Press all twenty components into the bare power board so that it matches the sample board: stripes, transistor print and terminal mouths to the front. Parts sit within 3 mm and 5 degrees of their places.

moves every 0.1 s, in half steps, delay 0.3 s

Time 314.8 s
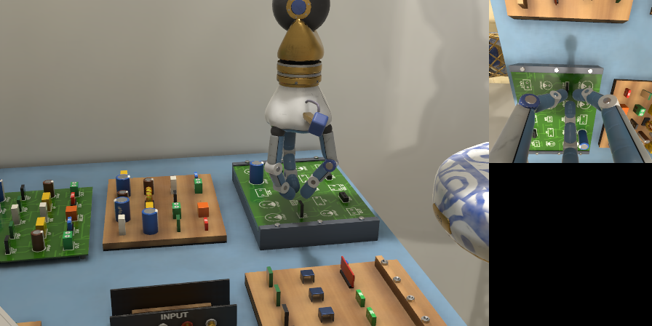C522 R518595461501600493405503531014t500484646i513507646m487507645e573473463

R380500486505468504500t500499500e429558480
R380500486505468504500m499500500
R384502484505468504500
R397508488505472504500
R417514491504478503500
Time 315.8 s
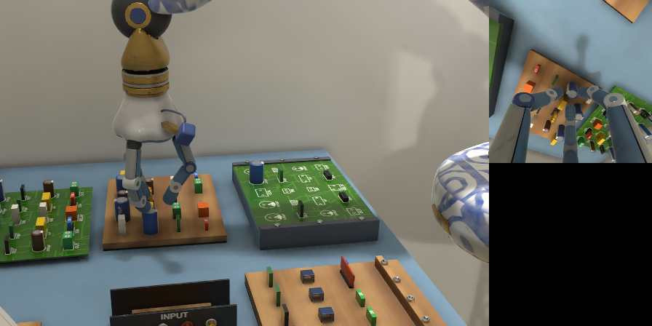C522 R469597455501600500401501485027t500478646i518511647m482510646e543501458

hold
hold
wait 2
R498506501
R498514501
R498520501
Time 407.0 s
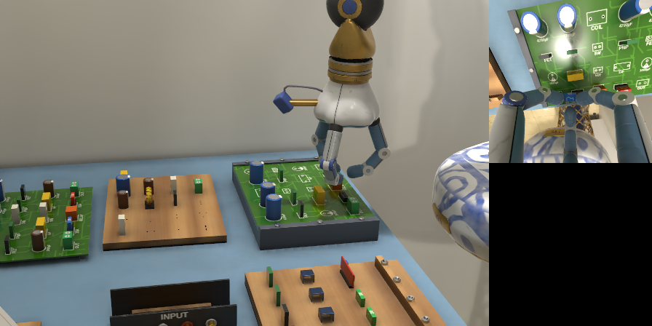C522 R536595469500600500545500589019t500480632i515509632m488507630e585469456

R508498489500404500500
R509500491500404500500
R509500491500402500500
R508502489500406500500
R506508490500418500500
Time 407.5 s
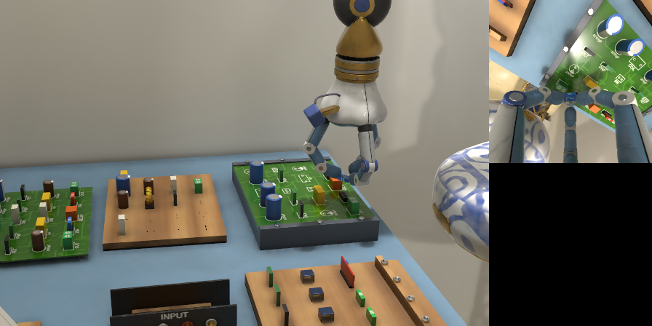C522 R538595466500600500464500593019t500480632i515509632m488507630e588468461

R503516494500434500500
R503514496500458500500
R502510499500482500500
hold
R500502500
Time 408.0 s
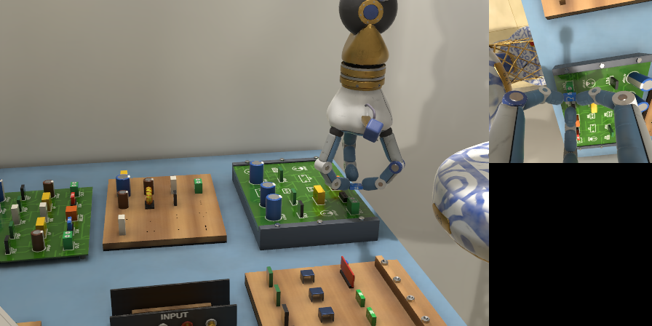C522 R540597464500600500411500545019t500480632i515509632m488507630e587468463

R500500500500500500500
hold
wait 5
R499506503
R499512503
R499514503
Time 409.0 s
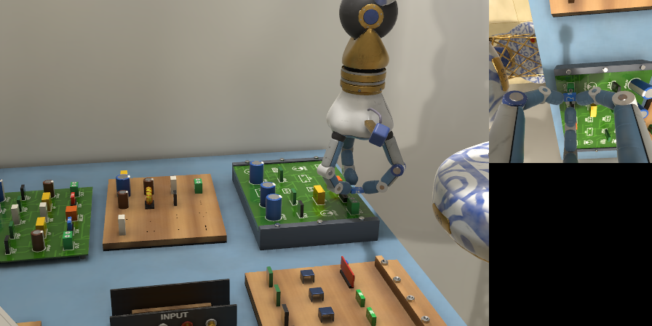C522 R540598464500600500409500541019t500480632i515509632m488507630e586468463

R498510501
R500508500
hold
R500502500
hold
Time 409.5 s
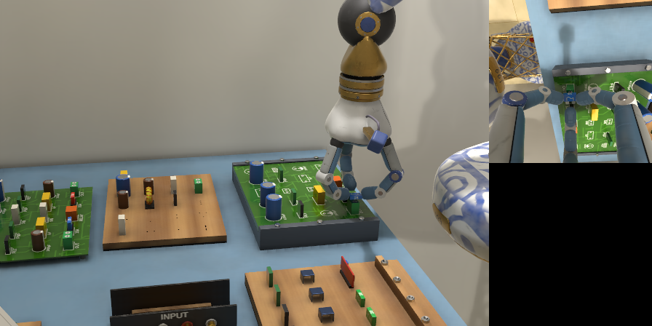C522 R540601465500600500409500541019t500480632i515509632m488507630e583469462

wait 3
Rt500502499i499496498m499500501
Ri499497498m499501501
Rt500501500i499498499m498501502
Ri499499499
hold
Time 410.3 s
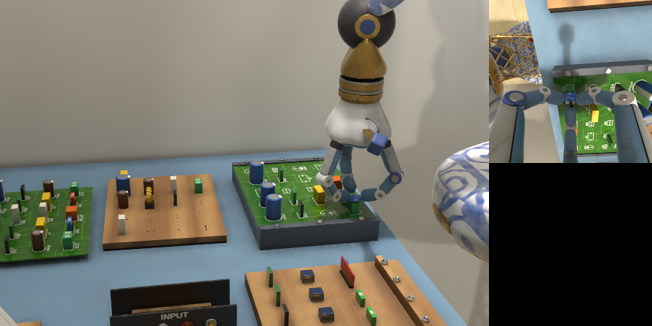C522 R540601465500600500409500541019t500480632i516509632m487507630e583469462

hold
Rt500500499
Rt500500499i500499500
Rt500499500i501500500
Rt500498500i502501500m498501500
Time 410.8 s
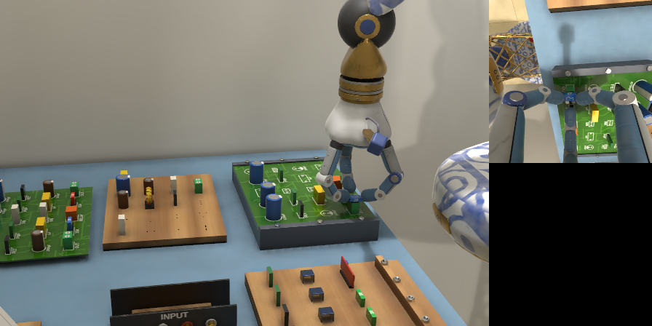C522 R540601465500600500409500541020t500480633i516509632m486508632e583469462

Rt500497500i503502500m497502500
Rt500495500i506504500m493504500
hold
Rm495503501
hold
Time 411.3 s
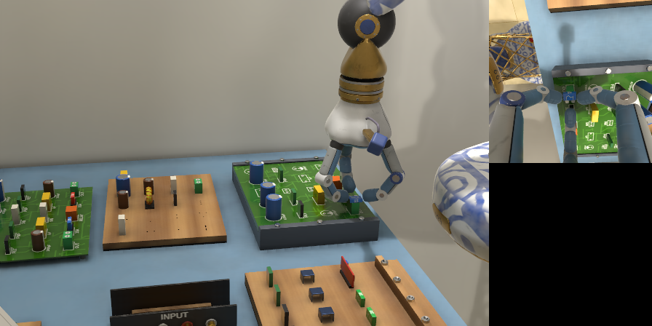C522 R540601465500600500409500541025t500477632i518510632m484509632e583469462

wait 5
R500498500
hold
hold
hold
R500498500
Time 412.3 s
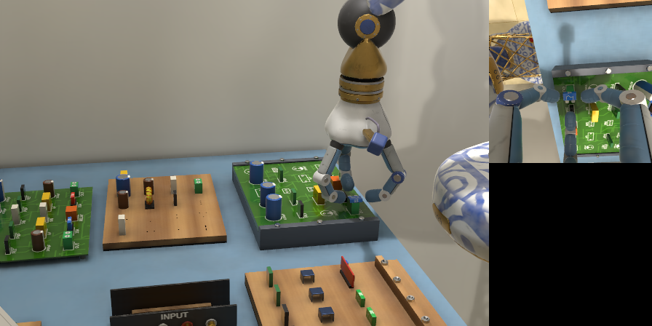C522 R540601465500600500409500541036t500474632i522513632m478513632e583469462

hold
R500492500
R500488500
R500482500
R500476500
R500472500
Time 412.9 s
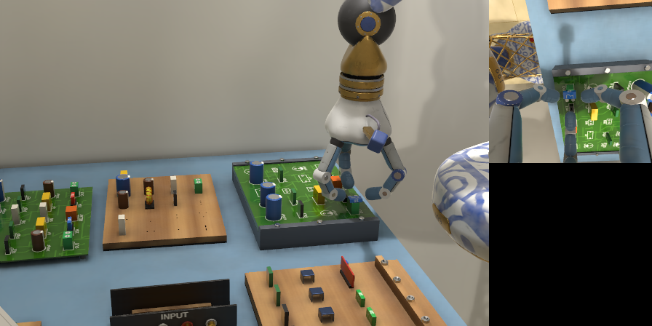C522 R540600464500600500409500541036t500474632i522513632m478513632e584469462

R500472500
R500474500
R501476502
R501482502
R500490500
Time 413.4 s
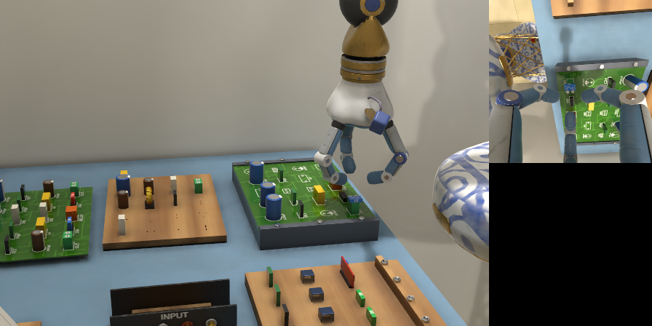C522 R540594464500600500409500541036t500474632i522513632m478513632e589467465

hold
R500498500
hold
hold
hold
hold
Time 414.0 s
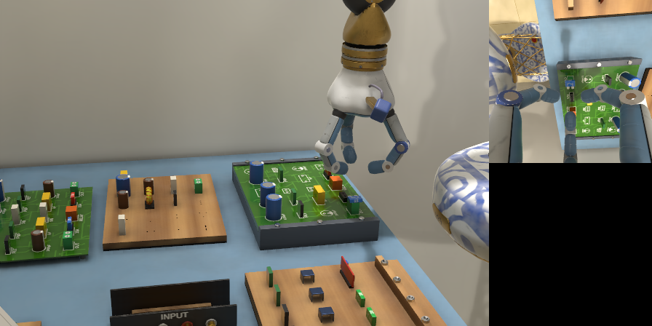C522 R540590465500600500409500541036t500474632i522513632m478513632e593466467

Rt500498502i502502502m498501502
Rt500487510i512507511m488507511
Rt500468516i530517516m470517516
Rt500455512i539523512m461523512
Rt500460503i534520503m466520503
Rt500476498i521512498m479512498
hold
Rt500497499
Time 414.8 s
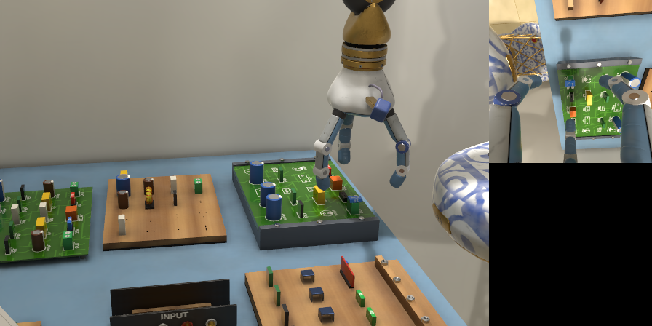C522 R540590465500600500409500541116t500434649i557533649m443533650e593466467

hold
Rt500506500i495497500m505497500
Rt500512500i490495500m510494500
Rt500511499i491495499m509495499
Rt500509499i491495499m508495499
Rt500506500i491495500m509495500
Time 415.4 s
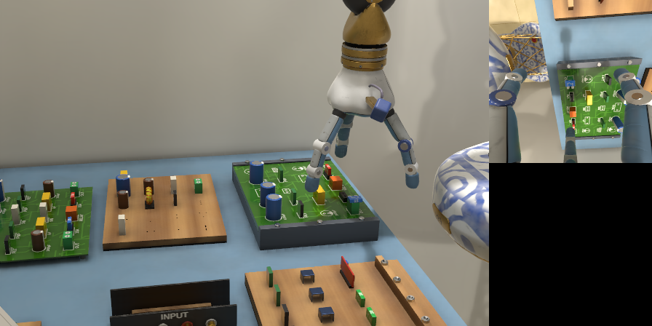C522 R540590465500600500409500541140t500422647i567539647m433539648e593466467

Rt500505500i490494500m510495500
Rt500505500i490494500m510495500
Rt500506500i490494500m509495500
Rt500508500i490494500m510494500
Rt500508500i490494500m510494500
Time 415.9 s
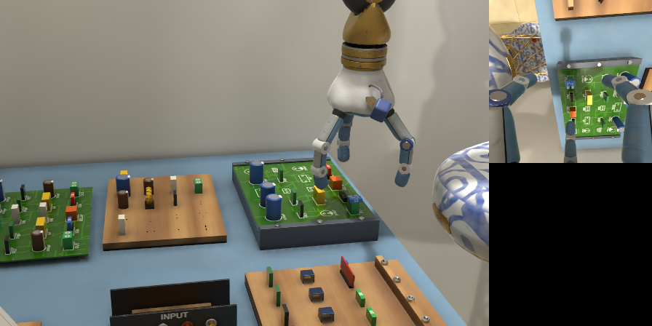C522 R540590465500600500409500541107t500436647i552530647m448530647e593466467

Rt500509500i490494500m510494500
Rt500508500i490494500m510494500
Rt500508500i490494500m510494500
Rt500510500i489494500m511494500
Rt500512500i490494500m510494500
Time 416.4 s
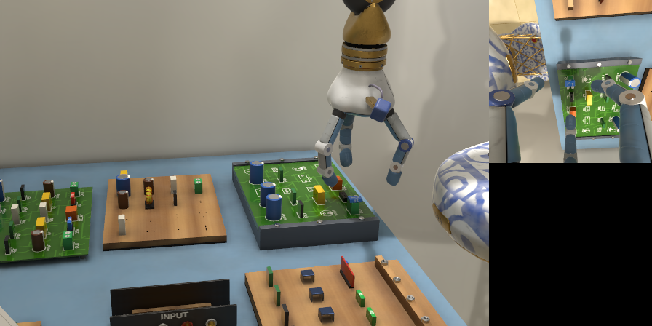C522 R540590465500600500409500541076t500448647i537521647m463522647e593466467

Rt500512500i495497500m505497500
Rt500512500i497498500m504497500
Rt500503499i498499499m503498499
Rt500503499i493496498m507496498
Rt500502500i499500500m501500500
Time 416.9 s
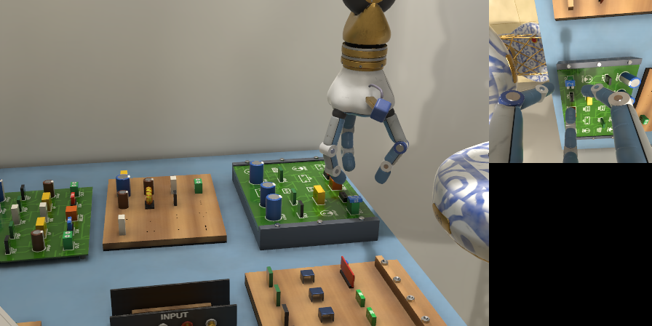C522 R540590465500600500409500541045t500465647i524514647m475514647e593466467

Rt500504501
Rt500504501
Rt500501500i500499500m500499500
Rt500502500i501500500m499500500
hold
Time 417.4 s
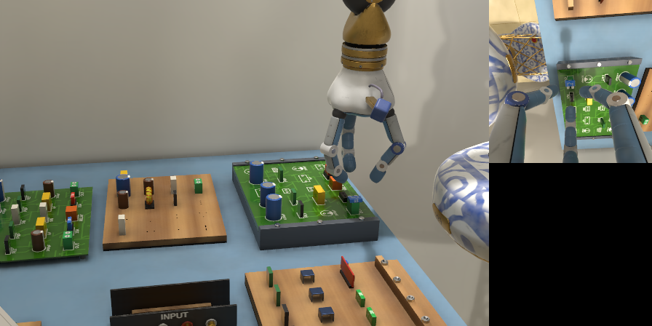C522 R540590465500600500409500541037t500471647i521513646m479513647e593466467

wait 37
R500502496510498501500t500502499i498499499m502499499
R501502490523498504500t500505498i494497498m506497498
R503504485535496506500t500501500i499500500m501499500
R504504482544496505500t500503499i497498499m504498499
R503506480548496508500t500500501i501501501m499501501
R503506480550498507500t500501500i498499500m502499500e490524412
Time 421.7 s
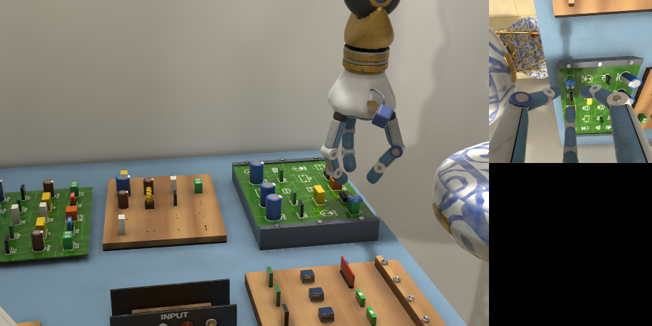C522 R540591464499600507408496540032t500476646i521512646m479512646e593466465

R504506482550498507500t500499501i501501501m498501501
R504506482548496508500
R502504487535496506500
R502504492521498505500
R501502497510500501500
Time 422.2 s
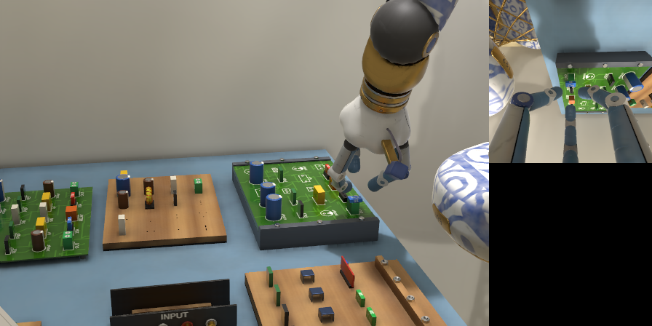C522 R541592461493587548408476530028t500477646i519511646m481511646e591471446

hold
Ri501500500
hold
hold
R500508504
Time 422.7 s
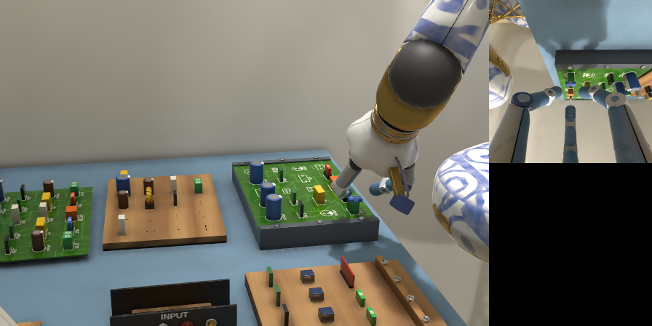C522 R541592459489577563408468523031t500476647i520512646m480512647e590476435

R499516507
R498522513
R497526515t500501500m501500500
R498522513i499500500
R498514508
R500506504
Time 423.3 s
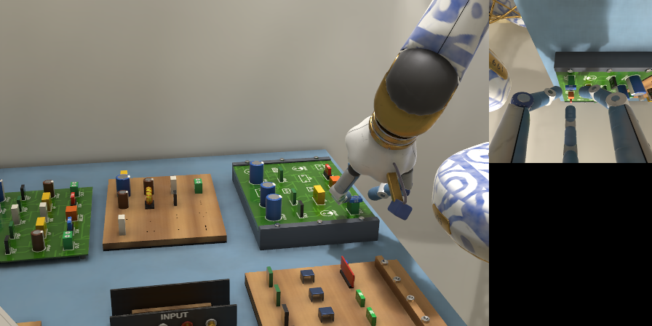C522 R541595461490577563408468524031t500476647i521512646m480512647e589478433

hold
R500500500
Rm499500500
hold
hold
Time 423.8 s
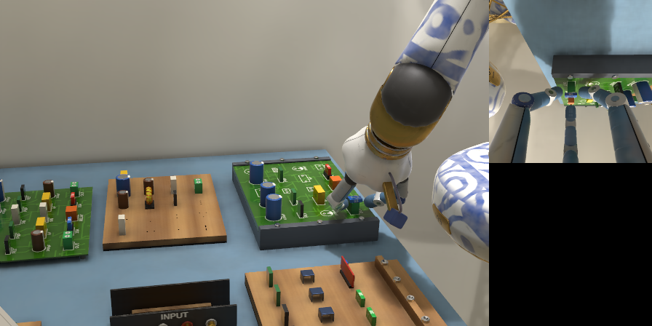C522 R540598463489577563408468524030t500477647i520512646m481512647e587479431

Rt500505500i496498500m504497500
hold
Rt500505500i496497500m504498500
Rt500505500i496497500m505498500
Rt500500499i501500500m505498500
Rm505497500
Rt500499500m505497500
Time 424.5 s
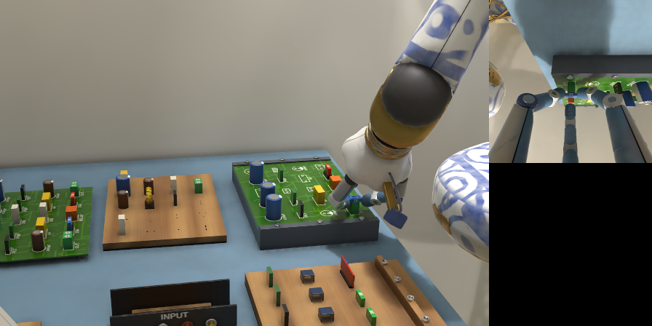C522 R540598463489577563408468524021t500482647i517510647m484509647e587479431

Rm505497500
Rm505497500
Rm505497500
Rt500502499i499499499m502499499
Rt500506498i494496498m505497497
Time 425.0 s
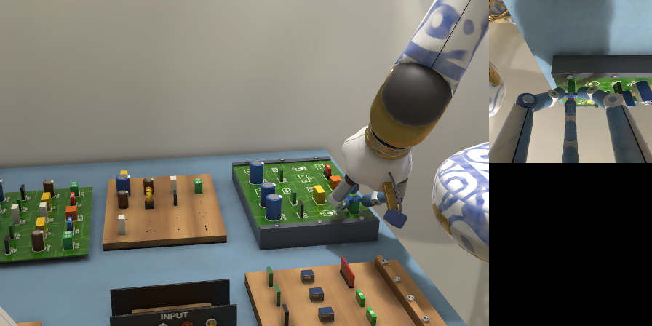C522 R540598463489577563408468524017t500481647i518511647m491505647e587479431

Rt500508497i491495496m507496495
hold
Ri493494497
Rm504498498
R500502500i493493496
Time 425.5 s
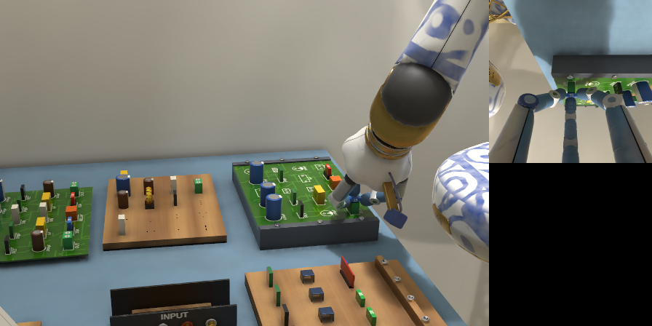C522 R540598463489577563408468524010t500484646i515511646m496502645e587479431

Rt500506497
hold
Rt500507497i493492496
hold
hold
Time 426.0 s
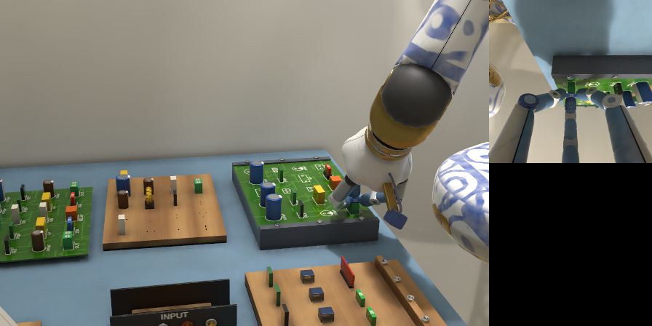C522 R540599463489577563408468524010t500484646i515510646m497502645e587480431

hold
hold
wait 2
R500496500
R500492500i493491495m503499499
R501486502
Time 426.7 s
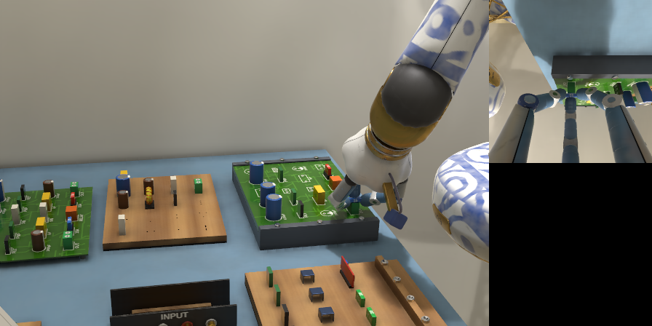C522 R540599463489577563408468523010t500484646i515510646m497502645e587480431

R501480502t500506497i494492496m501500500
R500478500
R500480500
R498486501
R500490500
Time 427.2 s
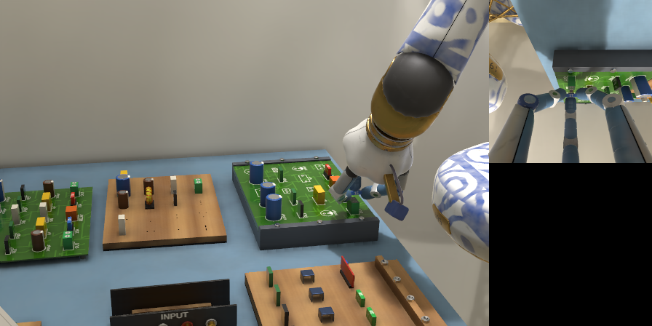C522 R540595463489577563408468524010t500484646i516510646m497502645e588478433

hold
hold
hold
hold
hold
R498500501490500499500
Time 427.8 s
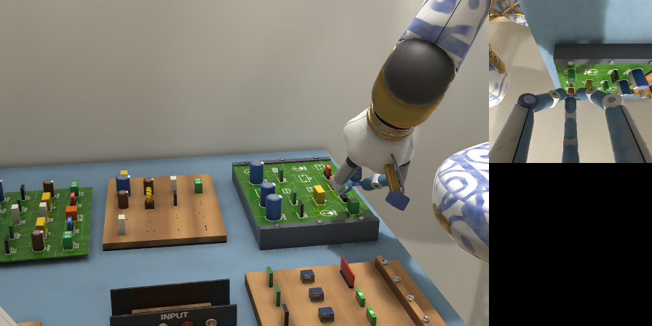C522 R540592463490577563408468524010t500484646i516510646m497502645e589476436

R499500503477500496500
R498500505465500494500
R498500505457500492500
R499502507452500492500
R499502507450500493500t500508497i493491495
R498502505451500490500i492491495m502499499
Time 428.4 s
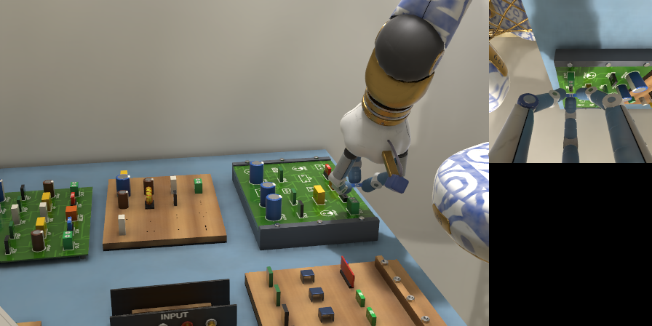C522 R540593463492587548407476529010t500484646i516510646m497502645e590472444

R498502505454500491500t500509496i491490494m503499498
R498500505465500494500i490490494m503498498
R499500503477500496500t500510495
R500500500488500500500t500508496i492491495m501500499
R498500501496500500500t500507497i494492496m500501500
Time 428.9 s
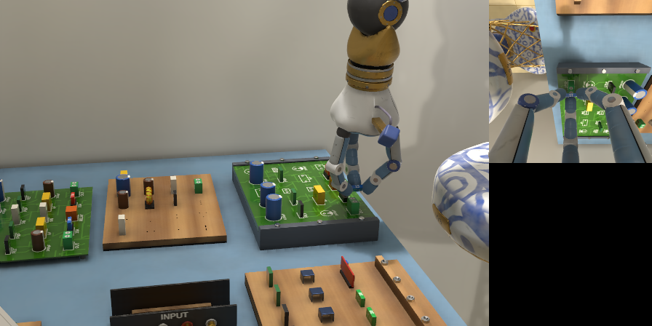C522 R540594463499600507406497535009t500484646i516509646m497502645e590467462

R500500500
Ri493492496m500499500
R499498498
R489490497
R471482493
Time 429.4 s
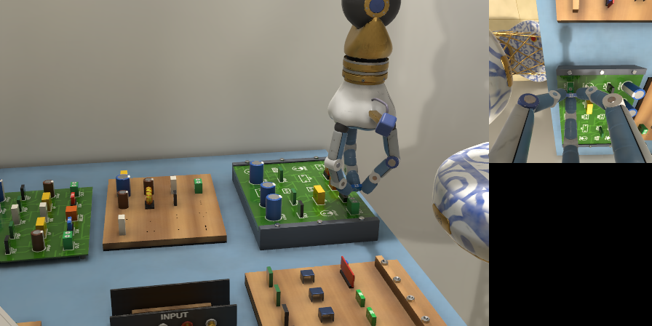C522 R540594463500600500406500535010t500484646i516510646m497503645e590467465

R435484486
R400490475
R381498470
R375500468t500508496i491491495m502500499
R373498469t500509496i490491494m502499499
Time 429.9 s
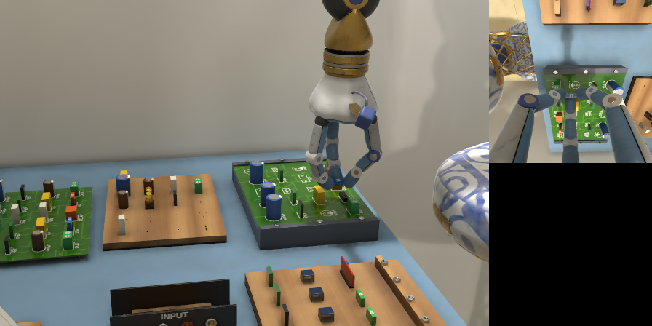C522 R533592461500600500406500535010t500484646i516510646m496502645e587468464

R371500468t501510495i489490493m503498498
R371502468499502503500
R375508468i490490494m503499499
R392522473
R413534479
